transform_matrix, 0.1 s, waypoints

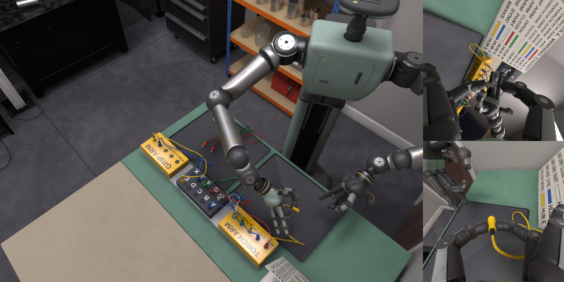R 618 -62 151, 9 83 -55, 97 -19 -12, 8, tips 0 -16 129, 23 102 129, 0 10 131, -23 104 128. L 589 70 172, 75 -50 -42, 57 18 80, 23, tips 0 21 129, 23 -100 131, 0 -19 131, -23 -102 129. Base. Camera 1177 -205 1271, -56 -18 -81, -29 96 -1
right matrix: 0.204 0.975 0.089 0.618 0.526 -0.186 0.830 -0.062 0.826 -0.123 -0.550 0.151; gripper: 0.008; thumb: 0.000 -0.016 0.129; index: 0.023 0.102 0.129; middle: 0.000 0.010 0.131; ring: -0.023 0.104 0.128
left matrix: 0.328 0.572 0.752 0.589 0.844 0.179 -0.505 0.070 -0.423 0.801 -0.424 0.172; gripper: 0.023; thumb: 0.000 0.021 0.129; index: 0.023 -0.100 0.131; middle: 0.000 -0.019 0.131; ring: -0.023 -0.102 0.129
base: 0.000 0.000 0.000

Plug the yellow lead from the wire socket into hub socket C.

right matrix: -0.308 0.943 0.126 0.619 0.685 0.128 0.717 -0.151 0.660 0.308 -0.685 0.150; gripper: 0.000; thumb: 0.000 0.002 0.117; index: 0.023 0.104 0.127; middle: 0.000 -0.019 0.108; ring: -0.023 0.103 0.128
left matrix: 0.326 0.576 0.749 0.589 0.842 0.182 -0.507 0.076 -0.429 0.797 -0.426 0.176; index: 0.023 -0.103 0.129; middle: 0.000 -0.020 0.130
